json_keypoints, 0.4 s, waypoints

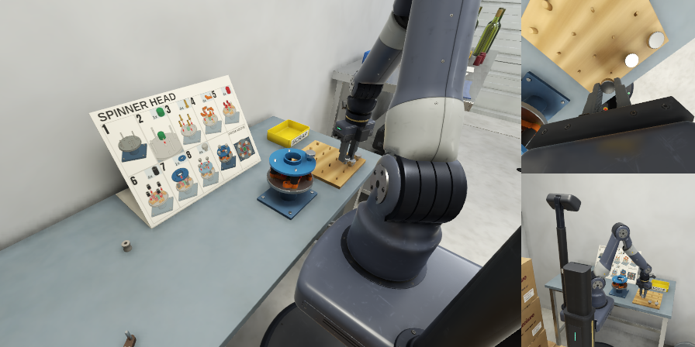R 274 -284 877, 0 0 -100, -42 -91 0, 24. Base. Camera 43 424 1314, 51 -62 -60, -76 -65 3
{"arm": {"points": [274.1, -284.0, 997.1, 283.6, -263.9, 877.1, 265.0, -304.2, 877.1]}, "base": [0.0, 0.0, 0.000]}

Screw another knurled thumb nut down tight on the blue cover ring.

{"arm": {"points": [296.6, -245.2, 1038.5, 293.0, -235.9, 918.5, 300.7, -254.8, 918.5]}, "base": [-0.1, -0.1, 0.000]}
